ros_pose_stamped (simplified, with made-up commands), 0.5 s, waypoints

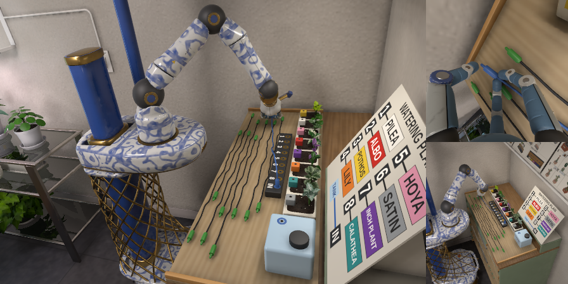R 445 362 46, -4 66 -75, 5 -75 -66, 28, tips 0 -45 147, 10 6 147, -9 5 147. Base. Camera 622 -910 661, -31 81 -50, 95 29 -11
pose: {position: {x: 0.4451, y: 0.3616, z: 0.0455}, orientation: {x: -0.934, y: -0.033, z: 0.012, w: 0.355}}
gripper: {position: 0.0284}
thumb: {thumb_x: 0.0000, thumb_y: -0.0448, thumb_z: 0.1467}
index: {index_x: 0.0100, index_y: 0.0056, index_z: 0.1472}
middle: {middle_x: -0.0090, middle_y: 0.0052, middle_z: 0.1467}
base: {forward: 0.0000, left: 0.0000, turn_left: 0.000}

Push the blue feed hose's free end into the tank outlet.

pose: {position: {x: 0.4453, y: 0.3609, z: 0.0484}, orientation: {x: -0.917, y: -0.032, z: 0.015, w: 0.396}}
gripper: {position: 0.0265}
thumb: {thumb_x: 0.0000, thumb_y: -0.0447, thumb_z: 0.1470}
index: {index_x: 0.0082, index_y: 0.0049, index_z: 0.1464}
middle: {middle_x: -0.0077, middle_y: 0.0054, middle_z: 0.1462}
base: {forward: 0.0001, left: 0.0000, turn_left: 0.000}
